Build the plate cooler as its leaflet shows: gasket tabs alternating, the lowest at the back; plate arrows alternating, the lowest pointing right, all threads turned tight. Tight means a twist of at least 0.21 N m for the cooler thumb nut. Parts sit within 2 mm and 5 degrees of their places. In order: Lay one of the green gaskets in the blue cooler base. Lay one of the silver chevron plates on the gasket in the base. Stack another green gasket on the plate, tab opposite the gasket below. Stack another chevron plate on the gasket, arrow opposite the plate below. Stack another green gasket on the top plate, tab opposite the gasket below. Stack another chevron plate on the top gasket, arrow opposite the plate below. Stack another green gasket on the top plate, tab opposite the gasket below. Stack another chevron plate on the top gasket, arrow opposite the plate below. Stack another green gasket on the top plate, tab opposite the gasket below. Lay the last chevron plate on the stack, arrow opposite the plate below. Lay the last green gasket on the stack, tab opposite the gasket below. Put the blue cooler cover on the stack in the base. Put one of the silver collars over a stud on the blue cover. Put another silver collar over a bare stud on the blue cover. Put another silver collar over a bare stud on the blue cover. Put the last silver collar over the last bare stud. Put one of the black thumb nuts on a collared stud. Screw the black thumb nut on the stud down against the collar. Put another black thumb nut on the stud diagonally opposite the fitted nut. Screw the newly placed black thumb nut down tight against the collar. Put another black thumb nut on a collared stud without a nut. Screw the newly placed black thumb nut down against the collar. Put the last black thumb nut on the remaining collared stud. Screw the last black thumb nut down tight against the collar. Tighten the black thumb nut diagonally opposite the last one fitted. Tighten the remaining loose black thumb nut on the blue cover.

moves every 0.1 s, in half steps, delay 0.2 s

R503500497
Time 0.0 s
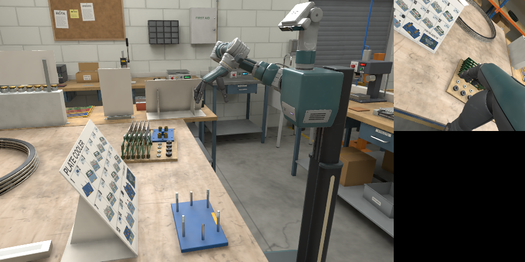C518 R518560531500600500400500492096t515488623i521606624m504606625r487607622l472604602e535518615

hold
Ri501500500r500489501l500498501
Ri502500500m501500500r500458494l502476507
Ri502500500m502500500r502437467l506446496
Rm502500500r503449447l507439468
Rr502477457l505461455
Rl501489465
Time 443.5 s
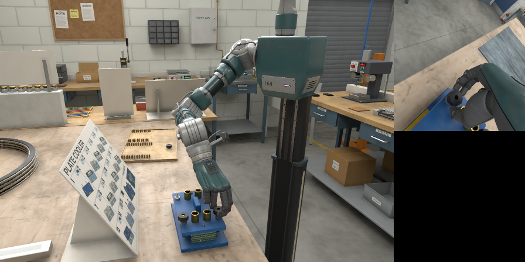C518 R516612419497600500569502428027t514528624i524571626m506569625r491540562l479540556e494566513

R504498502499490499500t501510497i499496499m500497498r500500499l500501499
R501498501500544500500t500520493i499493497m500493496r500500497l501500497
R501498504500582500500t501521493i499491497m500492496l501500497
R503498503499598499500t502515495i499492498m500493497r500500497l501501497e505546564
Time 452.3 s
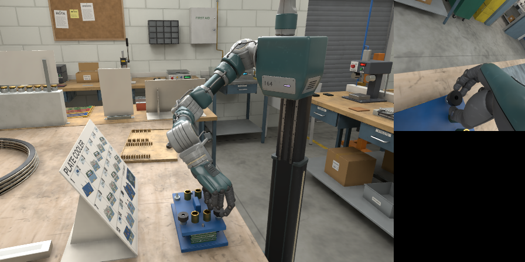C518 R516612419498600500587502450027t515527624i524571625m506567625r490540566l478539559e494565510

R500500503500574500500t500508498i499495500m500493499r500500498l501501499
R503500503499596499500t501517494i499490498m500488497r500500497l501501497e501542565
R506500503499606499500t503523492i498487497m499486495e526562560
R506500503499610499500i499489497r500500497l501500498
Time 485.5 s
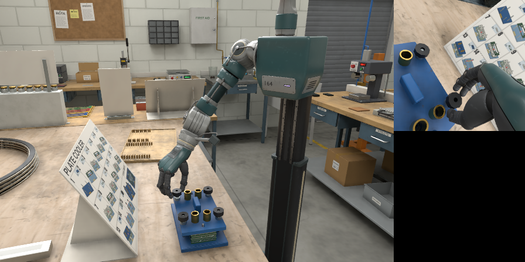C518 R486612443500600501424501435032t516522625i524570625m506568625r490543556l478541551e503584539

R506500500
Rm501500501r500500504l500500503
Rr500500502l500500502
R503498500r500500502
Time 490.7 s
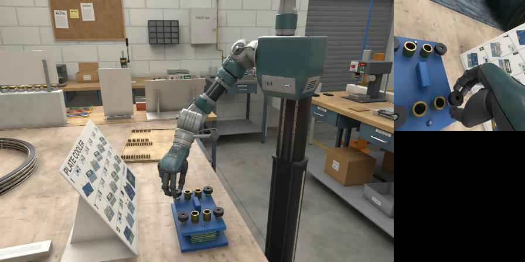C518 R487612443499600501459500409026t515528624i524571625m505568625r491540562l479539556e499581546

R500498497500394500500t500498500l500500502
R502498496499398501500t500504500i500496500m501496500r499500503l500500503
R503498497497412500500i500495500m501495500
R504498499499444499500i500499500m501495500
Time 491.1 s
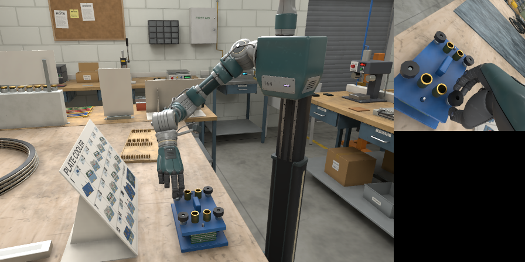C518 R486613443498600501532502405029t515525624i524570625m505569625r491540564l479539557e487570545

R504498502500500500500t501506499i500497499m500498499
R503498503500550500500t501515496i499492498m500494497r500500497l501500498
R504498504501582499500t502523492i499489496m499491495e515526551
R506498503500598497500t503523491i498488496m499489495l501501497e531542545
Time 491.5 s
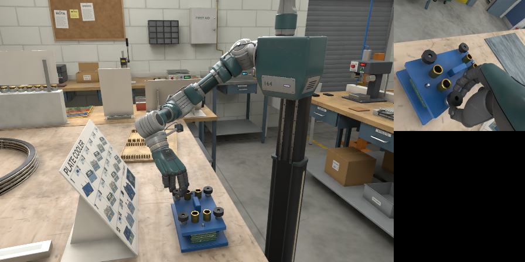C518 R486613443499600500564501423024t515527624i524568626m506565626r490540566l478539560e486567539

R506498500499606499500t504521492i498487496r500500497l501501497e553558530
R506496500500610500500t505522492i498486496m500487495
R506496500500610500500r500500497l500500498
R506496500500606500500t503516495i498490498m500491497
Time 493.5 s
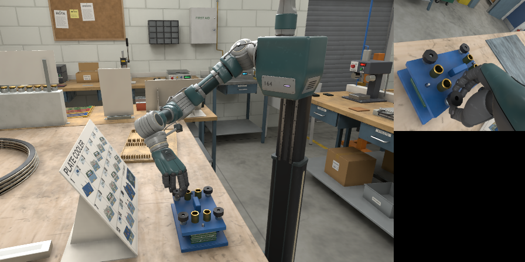C518 R486613443499600500570501429023t515528624i524568626m506565625r490540566l478539559e486567536

R504498502500504500500r500500497l501500497
R504498502500526500500i499486496m500490496r500500497l501501497
R504498502500554500500r500500497
R504496502500580500500r500500497l500500498
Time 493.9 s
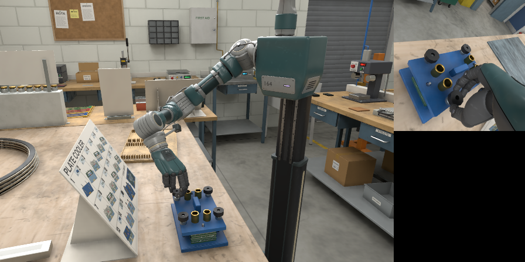C518 R486613443499600500570501429020t515531623i523568625m506564624r490540563l479539556e486567536

R504496502501598499500t505522493r500501497l500500498
R506496503499604499500e533538538
R507496502499606499500
R507496502500606500500t505520493i498488497r500501498l500501499
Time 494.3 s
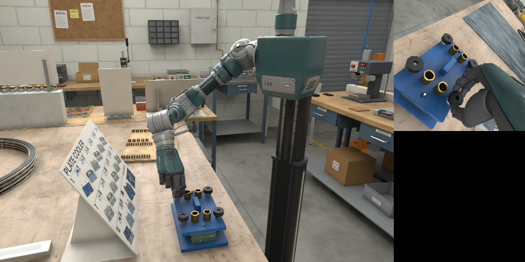C518 R486613443499600501527501404019t513531623i524567625m507565624r490540559l479539553e489571546

R506498500500606500500t504517494i498490497m499491496
R506498500499596501500t502507498i499496499m500496499r500500499
R506496500499578501500t499500500i500500499m500501500r500499501l500499501
R504496499500530500500t500499500i500501500
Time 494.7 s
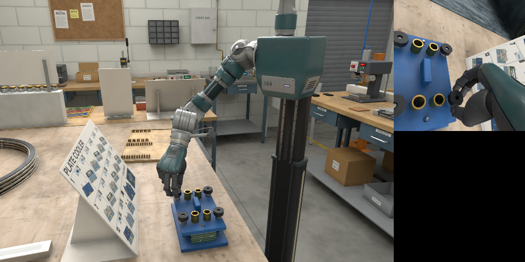C518 R487613443499600501454500411020t514531624i524568625m506565624r490541557l479540552e499581546

R501498499501474501500t500498500i500501500m500501500r500500501
R500498500501428501500t501498500i500502500m500502500
R500498500500404503500t500498500i500502500m500503500
R500498497499396501500i500502500
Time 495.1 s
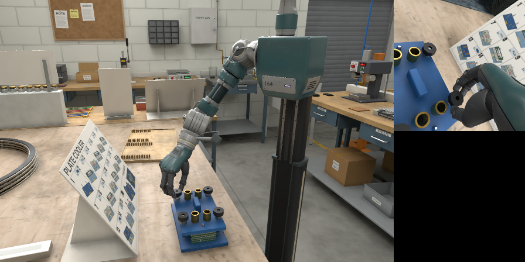C518 R487612443499600500435500424024t513529624i524569625m506567625r491540558l478540553e504585542

R500498497499396501500i500501500
R500498497500394500500t501497500i500499500r500500502l501500502
R500498497500394500500t502499500i499500500r499500506l501500505
R500498497499402499500t502504500i499495500m500496500r499500508l500500507
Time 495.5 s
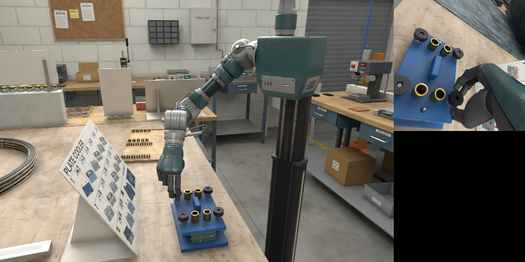C518 R487613443498600501500501400028t513527624i524572625m506570625r491541558l478539553e491574548

R503498497499416499500t501503500l500500505
R504498499499460499500t501503500i500495500m500496500
R504498502500518500500t501502500i500498500m500499500
R504498504500564500500t501513496i499495498m500495498r500500497l500500498
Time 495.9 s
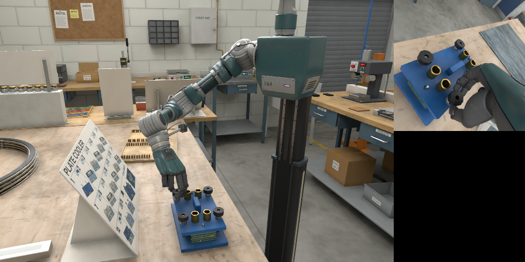C518 R486613443499600500564501423024t515529624i523569625m506567625r490540566l479539559e485566538

R504498504500588500500t502522493i499490497m499491496e518526552
R507498502499600499500t503522492i499489496m499489495l501500497e540548540
R506496500499608499500t504521492i499487496m499488495r500500497l501501497e557562523
R506496500499610499500
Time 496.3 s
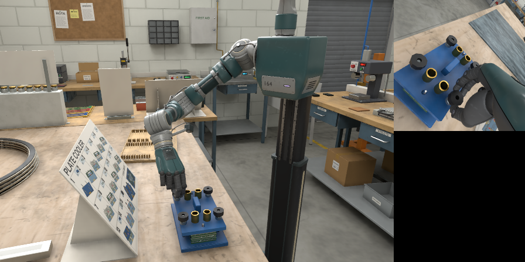C518 R486613443499600501528501404020t514532623i524568625m506566625r490541564l478539558e489572547

R507496499500610500500t504521493i498487497r500500497l500500498
R507496499500602500500t502512497i499493499m500494498r500500499
R506496500500588500500t500501500i500499500m500499500r500500501l500500501
R506498500500552500500t500499500i500501500m500501500
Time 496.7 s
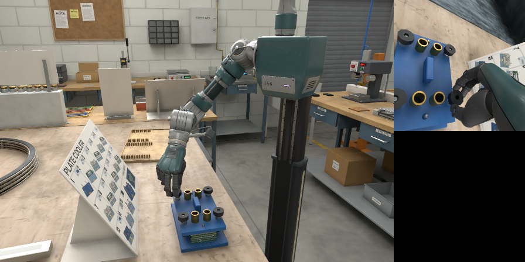C518 R487613443499600501461500408020t514532623i524567625m505565624r490541561l479540555e499581546

R503498500500496503500i500502500m500502500
R500498500500446503500t501499499i500502499r500500501
R499498499501412501500
R499498499501398501500m500501500
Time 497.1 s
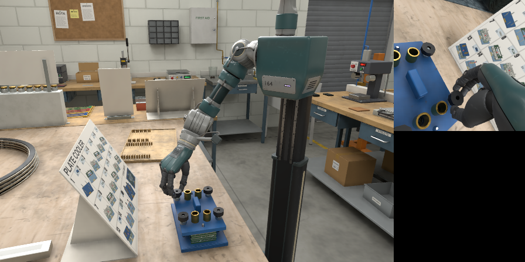C518 R487612443499600500432499427024t513529624i524569625m505567625r490540562l479540556e506586542

R500498497499392501500
R500498497499390501500
R500498497500390500500i500499500e460456466
R502498496499398499500t501500502i499498501m501496501r500500503l500499503
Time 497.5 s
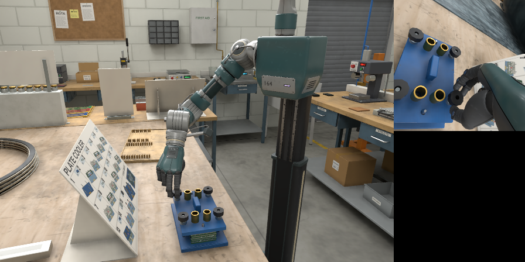C518 R487613443498600501493501400026t514528623i524571624m505568625r490540563l479540556e493576548

R504498496499412499500i499502501
R504498499497444500500t501496501m501498500r500500503
R504498502500500500500t501507498i500497499m500498498r500500501
R503498503501552499500t502516495i499491498m500493496r500500497l501501498
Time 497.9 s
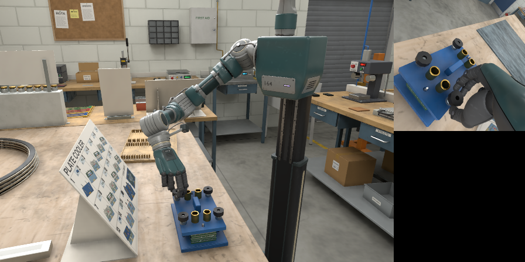C518 R486613443499600500561501420026t515527624i524570625m506566626r490540565l478539559e487568539

R504498504500586500500t502522493i499488497m499491496
R507496502499602499500t503522492i499490497m499488495l501501497e532540546
R507496502499608499500t503520493r500500497l500500498e554558529
R507496502499610499500t504521493i499488497m500487495l500500498
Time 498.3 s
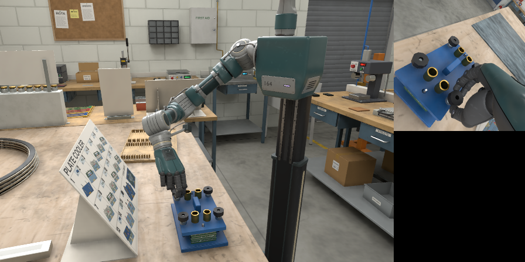C518 R486613443499600501540501408022t514530623i523568625m506566625r490540564l479540557e488570544

R508496500500610500500r500500497l500500498
R507496499500606500500t502514496i499492498m500491497r500500499
R507496499500592500500t500503499i499498499m500498499r500500501l500500501
R506496500499562501500t500499500i500501500m500501500
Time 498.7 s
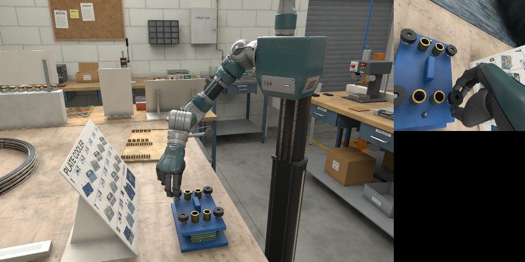C518 R487613443499600501465500406021t514531623i524568625m506566625r490540561l479540555e500582547

R504496499500506503500t500499500i500502500m500502500
R501498499501454501500t501499500
R499498499501418501500
R499498499499400501500
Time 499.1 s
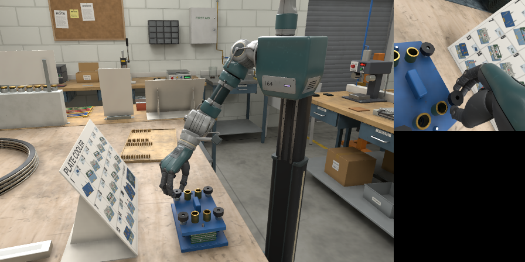C518 R487612443499600500431499428025t513529624i524570625m506568625r490540561l478540556e508587541

R499498499499392501500i500498500
R499498499500392500500t500498500m500501500r500500501l500500501e442446497
R500498497500392500500
R503498497499394499500t501501501i500502501r500500504l501499504
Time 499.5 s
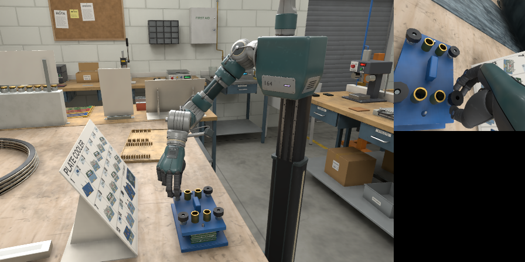C518 R487613443498600501490501401026t514528624i524570625m506568625r490540562l478540556e495578547

R503498497497408500500t501504499i499499500m500498499l501499503
R504498499497434500500t502514497i499494499m500493498r500501500l501500500
R503498500500488500500t503522492i498487497m500488496r500500497l500500497
R503498500501542499500t502523492r500500497l501500497
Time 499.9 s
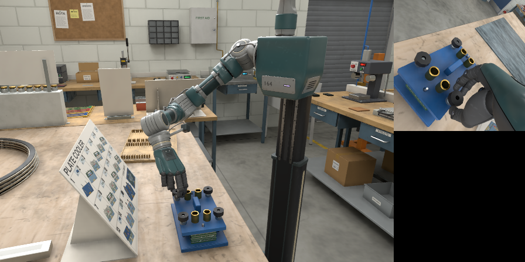C518 R486613443499600500559501419026t515528624i524571625m506569625r490540565l479539559e488569539

R504496502500580500500i499489497m500489497r500500497l501500498
R504496502500598500500r500500497l501501498e524532552
R504496502499606499500m500489496l500500498
R506498500499610499500i498489497r500500497l500500498
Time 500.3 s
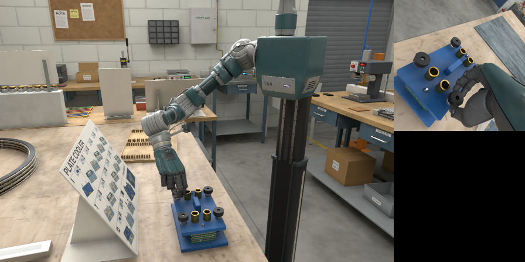C518 R486613443499600501543501410021t515531623i524568625m506566624r490540562l479539556e488571543

R506498500500608500500
R506498500500604500500t502517495i498492498m500492497l500500499
R506498500500592500500t501506498i499497499m500497499r500500501
R504496502500576500500t500499500i500501500m500501500l500500501
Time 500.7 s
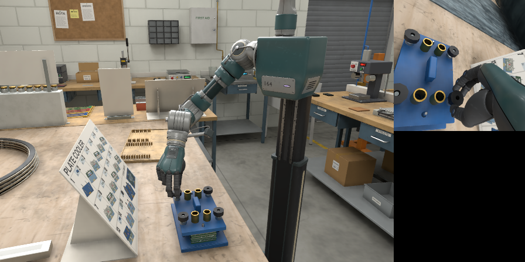C518 R487613443499600500469500405021t514531623i525568625m506566625r490540559l479540554e497580547

R503498500501544501500i500501500m500501500
R503498500501518501500t501499500i500502500m500502500
Rt501499500i500502500
Rt501499500
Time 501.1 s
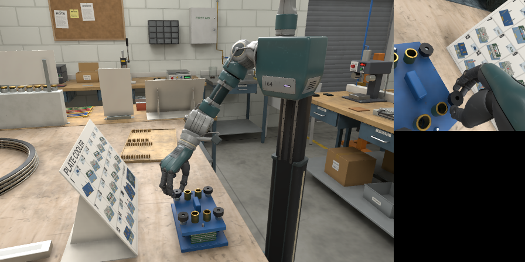C518 R487612443499600499426499433025t514529624i525569625m506568625r490540560l479540554e507587540

R503500500501494501500i501500500
R503498500501472501500i500498500
R500498500501446501500t500497500r500500502l500500502
R500498500500420500500i499499500r500501503l500500503
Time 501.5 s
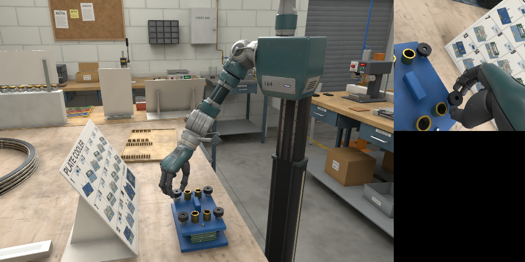C518 R487612443499600500425499433027t515528624i525571625m506569625r490540560l479540554e507587540

R500498500500402500500r500500503
R499498499500394500500m500501500
R500498497499392501500t500499500r500500502l500500502
R501500499499392501500r500500502e458454479
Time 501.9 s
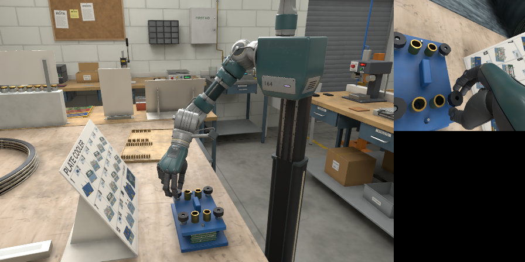C518 R487613443498600501468501405029t514525624i524569625m506569625r490541563l478540557e497580547

R501500499500394500500t501501501i499500500m500498500r500500503l501499502
R503498497499406499500t501503501m500496500
R504498499499426499500t500504500m500496500
R506498500499478499500t500505500m500496500
